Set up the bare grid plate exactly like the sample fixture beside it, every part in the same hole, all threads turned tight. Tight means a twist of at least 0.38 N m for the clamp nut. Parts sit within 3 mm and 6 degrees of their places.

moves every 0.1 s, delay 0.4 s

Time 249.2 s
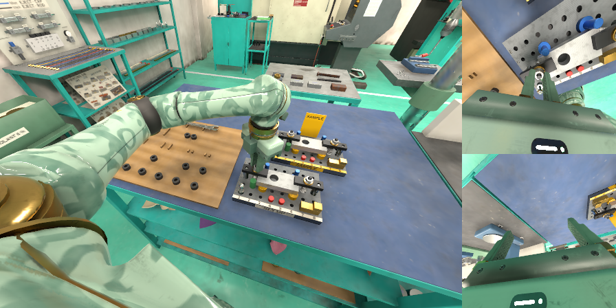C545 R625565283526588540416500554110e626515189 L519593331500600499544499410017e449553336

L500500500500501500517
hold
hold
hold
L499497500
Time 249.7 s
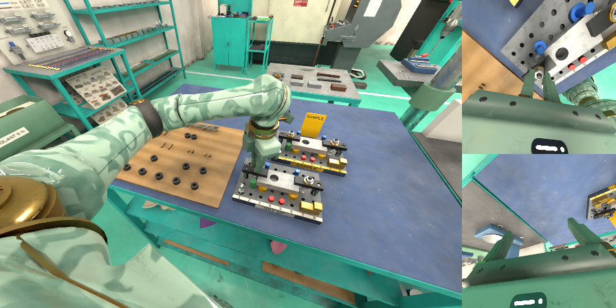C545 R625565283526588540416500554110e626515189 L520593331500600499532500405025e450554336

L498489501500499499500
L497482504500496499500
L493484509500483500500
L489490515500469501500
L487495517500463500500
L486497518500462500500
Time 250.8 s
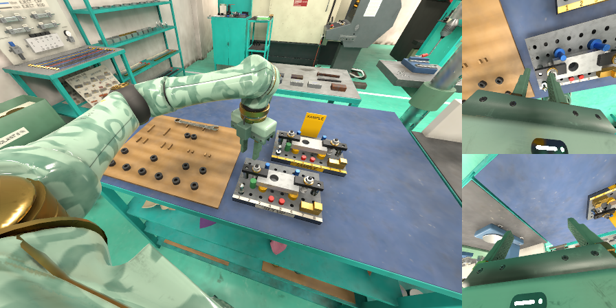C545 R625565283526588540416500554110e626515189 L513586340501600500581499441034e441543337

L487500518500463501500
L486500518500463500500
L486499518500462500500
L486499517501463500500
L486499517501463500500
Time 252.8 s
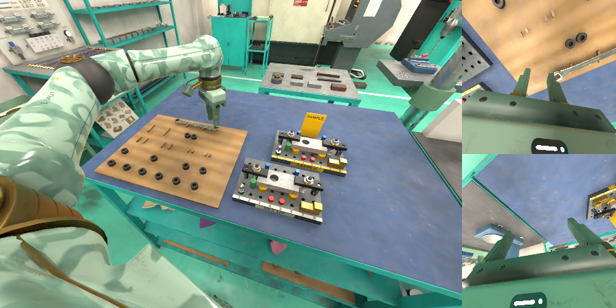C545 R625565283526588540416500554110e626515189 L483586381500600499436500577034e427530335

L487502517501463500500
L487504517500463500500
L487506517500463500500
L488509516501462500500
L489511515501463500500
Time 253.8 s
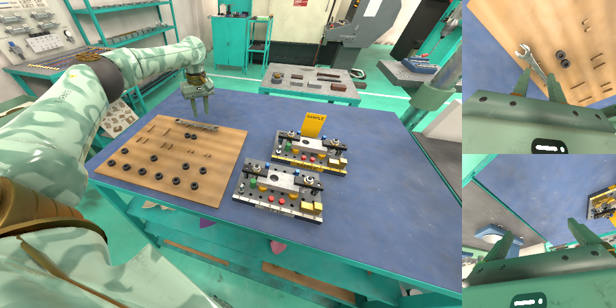C545 R625565283526588540416500554110e626515189 L469591400500600500416500446034e435531337

L498515502500480500500
L499510500501490500500
hold
L500499499500500500500
hold
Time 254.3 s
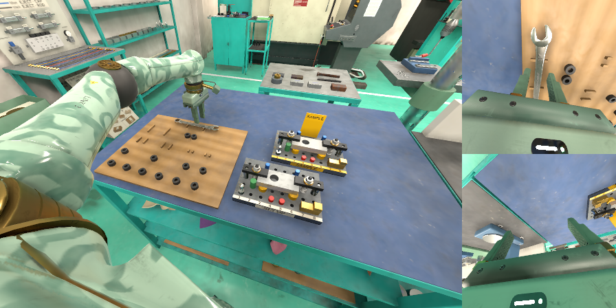C545 R625565283526588540416500554110e626516189 L466602403500600499464499407034e440535338

hold
L499499500
L499499500
hold
hold
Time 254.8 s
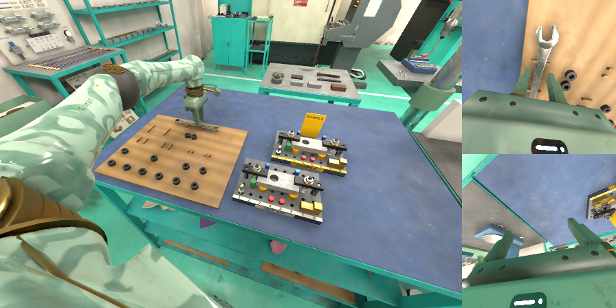C545 R625565283526588540416500554110e626515189 L467603403500600500469500405034e439535338

hold
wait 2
L500506499
L501511499
L501512499
L500509499
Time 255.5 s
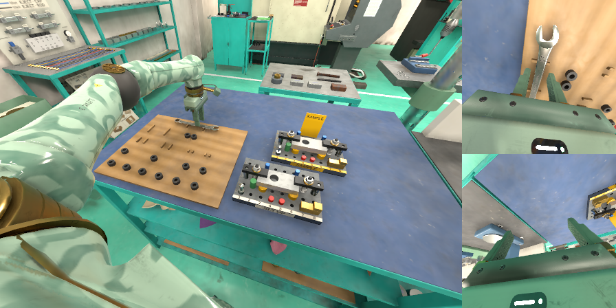C545 R625565283526588540416500554110e626515189 L466603403500600500469500405034e439535338

L500504499
L500501500
hold
hold
L500499499500500500466
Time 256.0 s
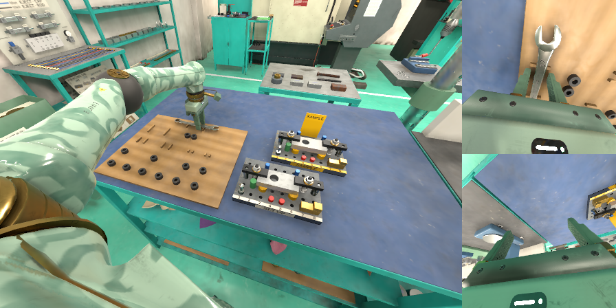C545 R625565283526588540416500554110e626515189 L467608403500600500469500405034e440538338

hold
hold
hold
hold
hold
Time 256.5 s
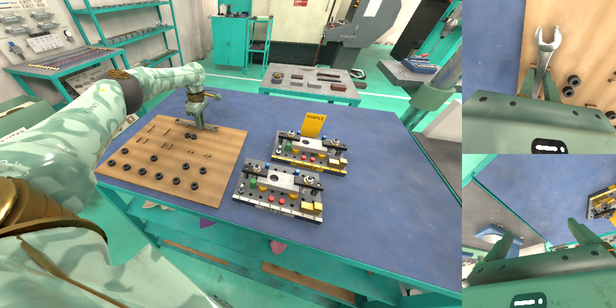C545 R625565283526588540416500554110e626515189 L467609403500600500469500405018e440538338

L499488500500502500500
L500476499500507500500
L501464497500519500500
L503458494500531500500
L510461487500536500500
L518470478500538500500
L524484470500538501500e486490496
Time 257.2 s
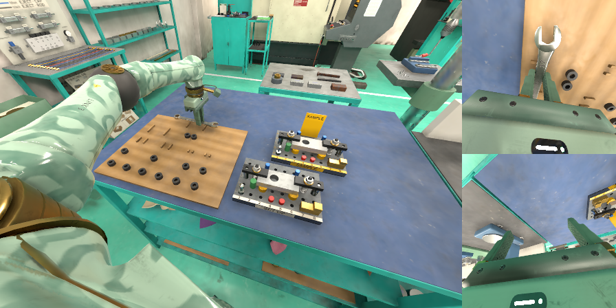C545 R625565283526588540416500554110e626515189 L467599403500600500456500410018e438534337

L528494464500538501500e489493497
L530498462499538500500
L530498462499539500500
L530499462499539500500
L531499462499538500500
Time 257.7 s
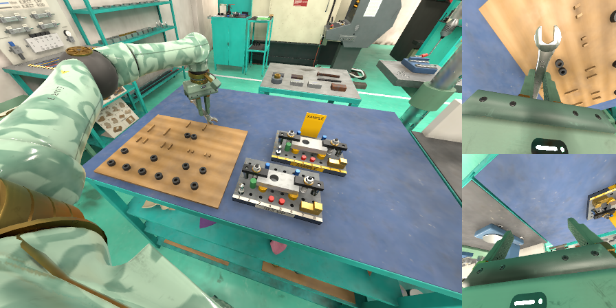C545 R625565283526588540416500554110e626515189 L477586390500600501408500461018e430527335

L531499462499537500500
L531499462499538500500
L530499462500538500500
L531499462500538500500
L531499462499538500500
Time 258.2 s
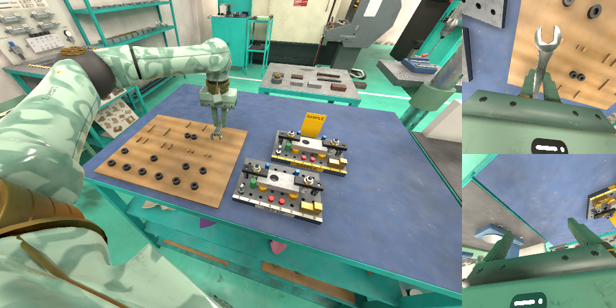C545 R625565283526588540416500554110e626515189 L496586367500600500408500540018e431528336

L530499463499537500500
L530499463500537500500
L530499462500537500500
L530498463500537500500
L529498463500537500500
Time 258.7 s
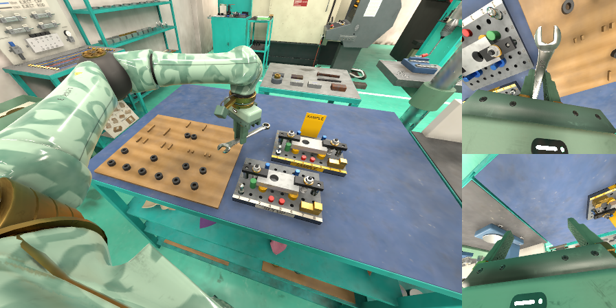C545 R625565283526588540416500554110e626515189 L513586347500600500459500591018e440529337

L530499463499538500500
L529500464499537499500
L527504466500535499500
L523509471500532499500
L514514482500523500500
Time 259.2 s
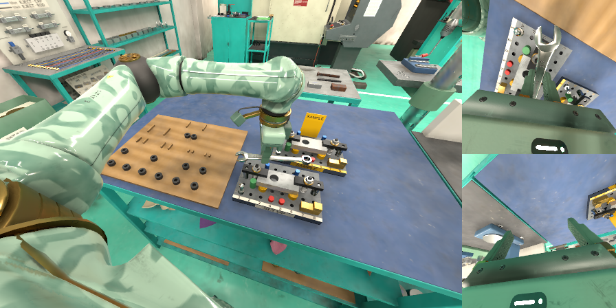C545 R625565283526588540416500554110e626515189 L528585329499600500524500597018e457532338

L506515492500514500500
L501509498500506499500
hold
hold
L499500499
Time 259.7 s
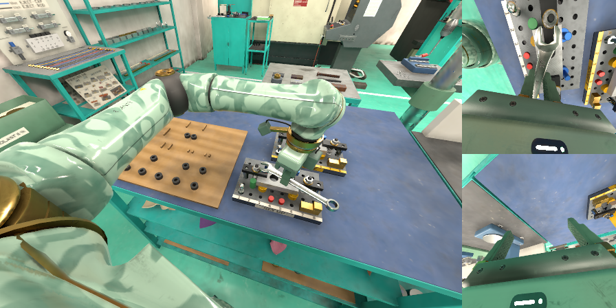C545 R625565283526588540416500554110e626515189 L538591316499600500568500573018e469539335

hold
hold
hold
hold
L500499500
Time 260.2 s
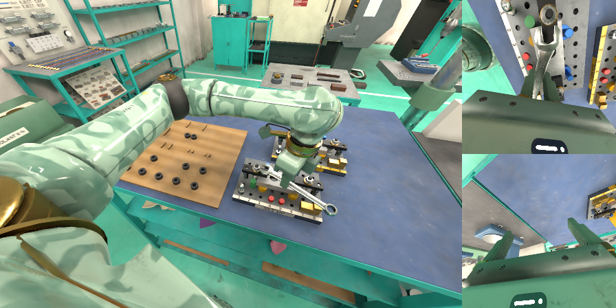C545 R625565283526588540416500554110e626515189 L538592316500600500569500572018e469540335

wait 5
L501501502500497500500
L501504505500495500500
L499504505
L496502503500499500500
L495500501500500500500
L495500501500501500500
L496500501
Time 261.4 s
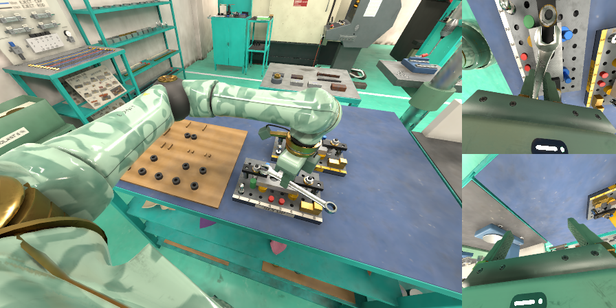C545 R625565283526588540416500554110e626515189 L538594318500600500566500575018e469541335

L498499500
hold
hold
L498499500500501500500
L496499500500503500500
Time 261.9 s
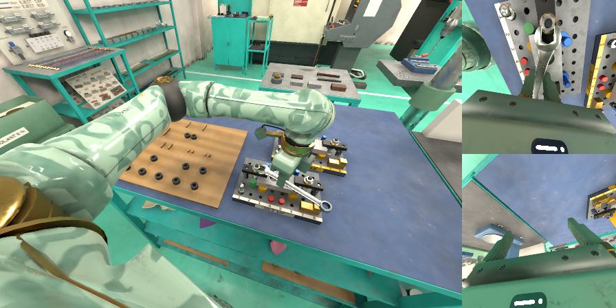C545 R625565283526588540416500554110e626515189 L536594318500600500566500575018e467541336

L494499500500504500500
L493499499500505500500
L493499497500508500500
L494499495500511500500
L494499494500512500500
L493500493500513500500
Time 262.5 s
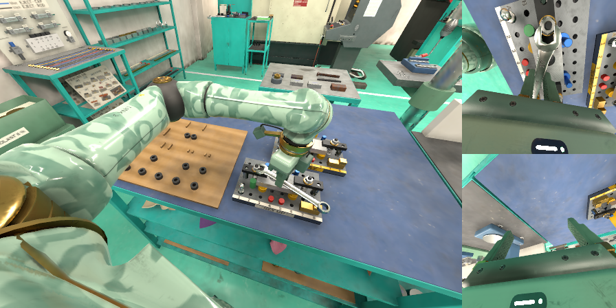C545 R625565283526588540416500554110e626515189 L535594318500600500570500572018e465541336

L492500493500513500500
L492500494500513501500
L492500494500513501500
L491500494500513500500
L491500495500513500500
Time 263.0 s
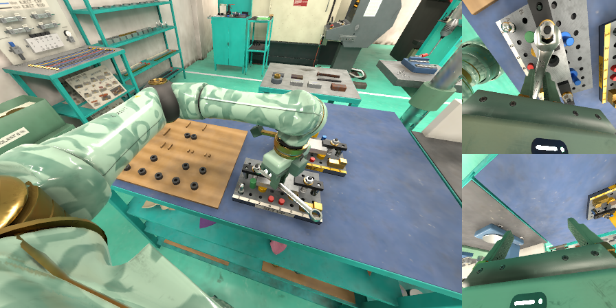C545 R625565283526588540416500554110e626515189 L532594316500600500583500556018e462543337

L491500495500513501500
L490500495500513501500
L490500496500513501500
L493500497500508501500
hold
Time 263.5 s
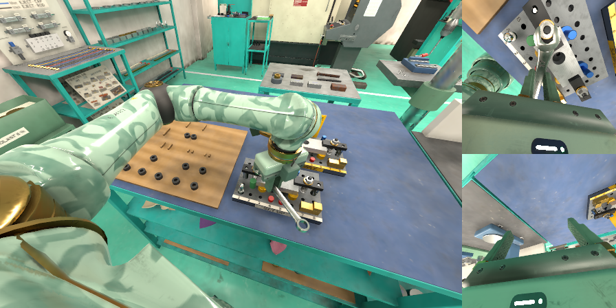C545 R625565283526588540416500554110e626515189 L528594313501600500593499536018e460544337

hold
L499500499499498501500
L501500499499495501500
L503500497500496500500
L503499495
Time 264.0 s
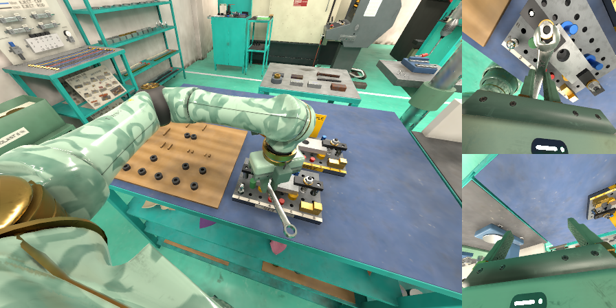C545 R625565283526588540416500554110e625515189 L525594312500600500597500523018e458545337

L504497492
L505495490
L504487493500502500500
L504479496500505500500
L514478492500509500500e518489497
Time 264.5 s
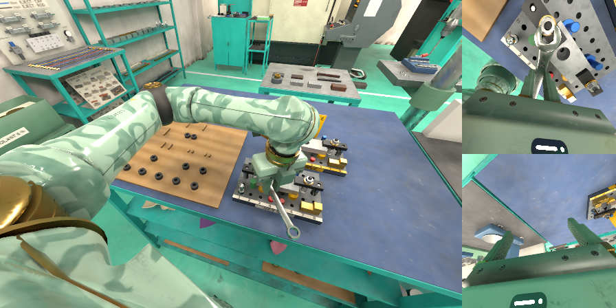C545 R625565283526588540416500554110e626515189 L528594310500600500596500527018e461544337

L527482486500513500500
L537492481500516500500
L542501478500517500500
L540507479500515499500
L534511482500514499500
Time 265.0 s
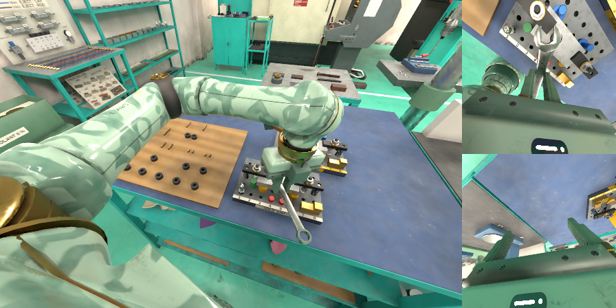C545 R625565283526588540416500554110e626515189 L535585306500600500599500514018e470539335

L521514489500510499500
L510514495500505499500
L502509498
hold
hold
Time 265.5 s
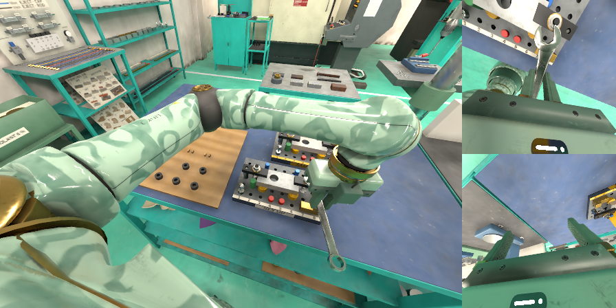C545 R625565283526588540416500554110e625515189 L553589296499600500599501487018e489543327

L500499500
hold
hold
hold
hold
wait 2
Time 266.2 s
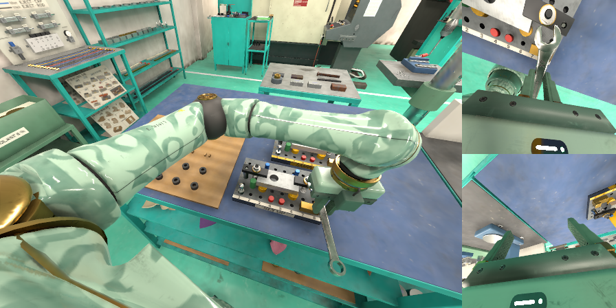C545 R625565283526588540416500554110e626515189 L554592296500600500599500485018e490546326

hold
L502503501500498500500e501507498
L504506503500495500500e502509497
L503506504e500505499
L501503504500499499500
L498500504
L497499504500501500500
hold
L500500501
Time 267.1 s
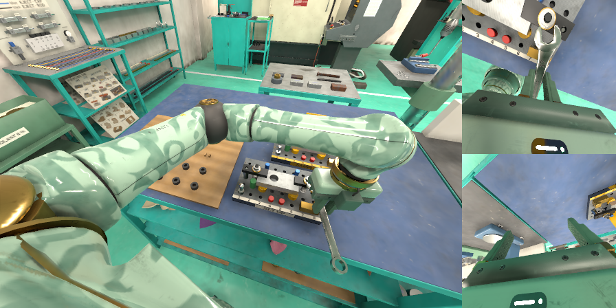C545 R625565283526588540416500554110e626515189 L556594298500600500600500490018e490548325

hold
hold
L498499503500502500500
L497499504500503500500
L497499506501504500500
L496499507501505500500
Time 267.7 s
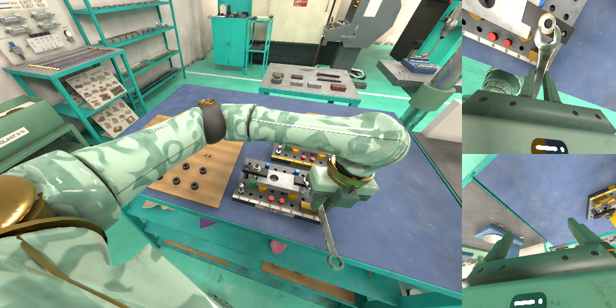C545 R625565283526588540416500554110e626515189 L555594299500600500599500489018e489549326

L494499507501508500500
L492500504501512500500
L491500501500514500500
L491499501500514500500
L490499501500514500500
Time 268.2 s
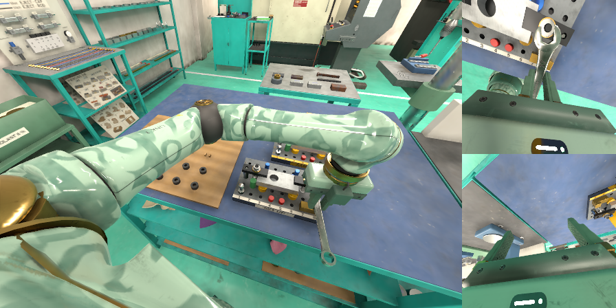C545 R625565283526588540416500554110e626515189 L553594301500600500598500479018e487550327

L490499502500515500500
L490499503500515501500
L490499503500514501500
L491499504500514501500
L491499504500514501500
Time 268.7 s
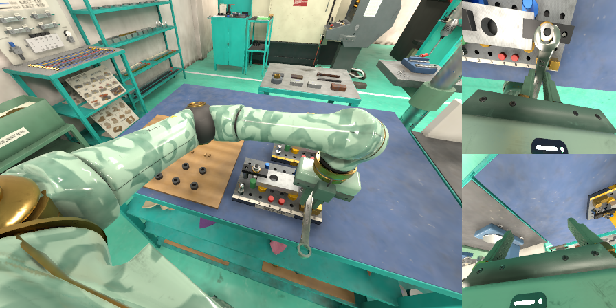C545 R625565283526588540416500554110e626515189 L548594302501600500589500455018e482552329

L491499505500515500500e492508501
L491499505500514500500e493508501
L494499503500509501500
hold
hold
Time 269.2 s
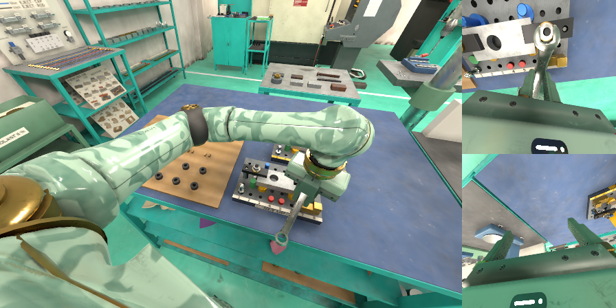C545 R625565283526588540416500554110e626515189 L544595305501600500575500434018e478555330

L499499499500498500500
L500499497500496500500
L499499495500496500500
L498499494
L496498492
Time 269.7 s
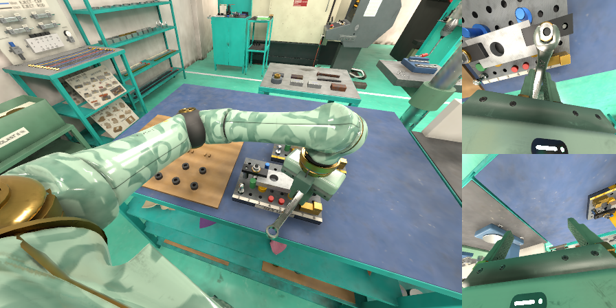C545 R625565283526588540416500554110e626515189 L543594305500600500571500430018e477556330

L494495491500499501500
L495486495500493501500
L496478501500485500500
L492478510500475500500
L485483519499467500500
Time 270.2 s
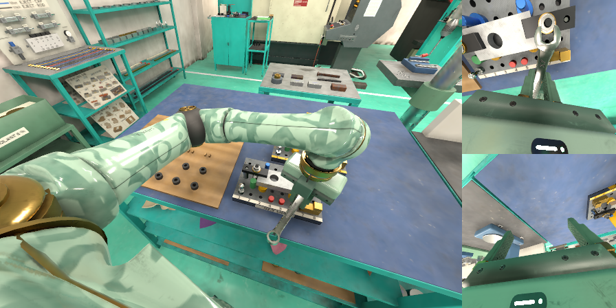C545 R625565283526588540416500554110e626515189 L542594302500600500574500433018e478554330

L481491525499464500500e473485510
L479497528500463500500e470491509
L478500529500462500500e471491507
L478501529500463501500e471491506
L478500529500463501500e472491504
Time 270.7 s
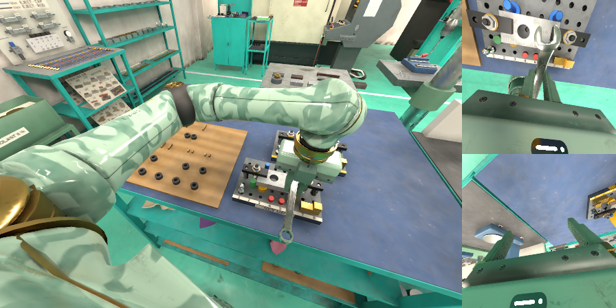C545 R625565283526588540416500554110e626515189 L536585309500600500597500477018e470542335

L478500529500463500500
L479500529500463500500
L478501529500463500500
L478501529500462500500
L478500528500463501500
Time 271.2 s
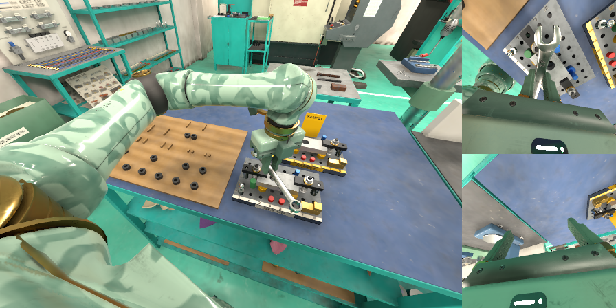C545 R625565283526588540416500554110e626516189 L524586325500600500588500548018e453538338

L478500528500463501500
L479500529501463500500
L479501529501463500500
L479500529500463500500
L478500529500463500500
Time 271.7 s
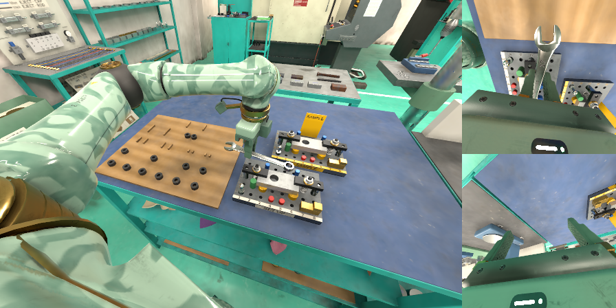C545 R625565283526588540416500554110e626516189 L512586341500600499534501594018e441534338

L478501528500463500500
L478500528500463500500
L478500528500463500500
L479500529501463500500
L479500529501463500500
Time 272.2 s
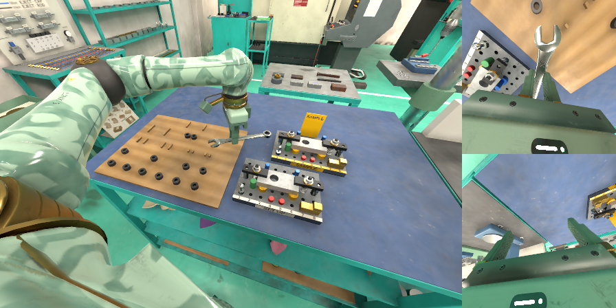C545 R625565283526588540416500554110e626516189 L500587358500600500463500593018e432531336

L478500528501463500500
L479501528500463500500
L479501529500463500500
L478500529501463500500
L478500528501463500500
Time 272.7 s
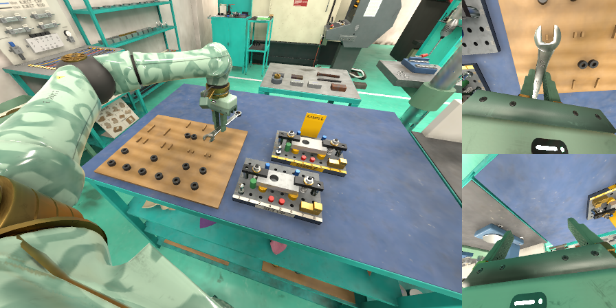C545 R625565283526588540416500554110e626516189 L489588374500600500411500545018e428530335

L479500528501463500500
L480500528501463500500
L480502528500463501500
L482509525500463500500
L486518520501463500500
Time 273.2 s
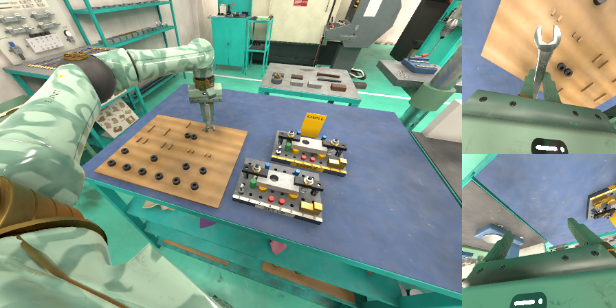C545 R625565283526588540416500554110e626516189 L477589390500600499403500475018e430530336

L490527512501464501500
L495531506501465501500
L499528502501473500500
L500521500500484500500
L500513500500493500500
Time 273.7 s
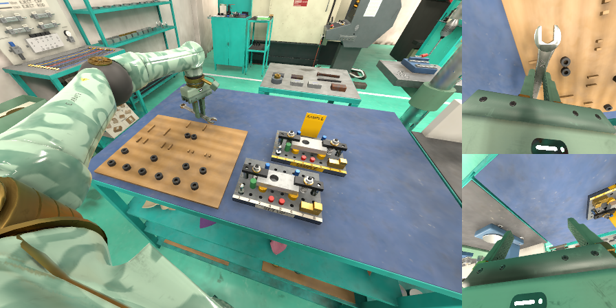C545 R625565283526588540416500554110e626515189 L468597402500600499444499417018e438534337

L500508499
L500505499
L500503500
hold
hold
